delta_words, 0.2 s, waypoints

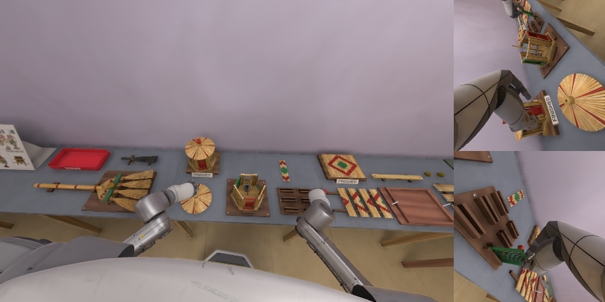R 454 730 265, 64 77 -3, 4 1 100, 0, tips 16 37 135, 18 57 136, 7 47 80, -11 43 71. L -185 672 322, -18 74 64, -96 0 -27, 25, tips 14 -22 134, 16 -80 135, 7 -47 80, -11 -43 71. Base. Camera 856, 0 78 63, 100 0 0

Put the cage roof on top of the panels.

R left 1 up 16 away 1 tipaway 0 open 1t502516494i502490495m500500496r500500497 L right 2 down 15 away 2 ccw 1 tipleft 1 close 3t500499500i500501500m500500500r499500500 B500500500
